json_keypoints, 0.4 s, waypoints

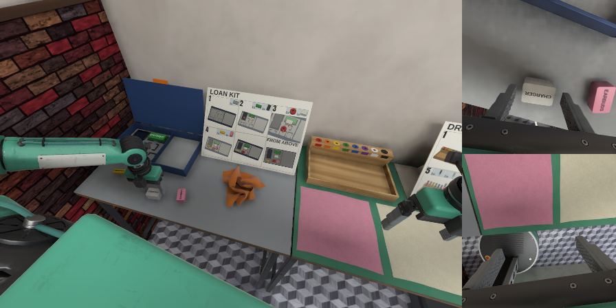R 452 -274 233, 1 0 -100, 22 -98 0, 110. L 379 464 38, -1 0 -100, 28 -96 0, 68. Base. Head 24 46. Camera 127 33 659, 63 28 -73, 40 -92 0
{"right": {"points": [451.2, -274.1, 352.8, 438.2, -210.3, 232.9, 466.6, -337.1, 232.7]}, "left": {"points": [379.4, 464.2, 157.8, 391.0, 421.3, 38.0, 366.6, 506.1, 37.7]}, "base": [0.0, 0.0, 0.000], "head": [0.413, 0.810]}

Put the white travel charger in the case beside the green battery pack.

{"right": {"points": [451.3, -274.8, 352.9, 438.0, -210.3, 233.4, 466.2, -337.2, 232.5]}, "left": {"points": [378.2, 463.6, 145.9, 389.3, 420.6, 26.0, 366.2, 505.7, 25.8]}, "base": [-0.2, 0.3, 0.000]}
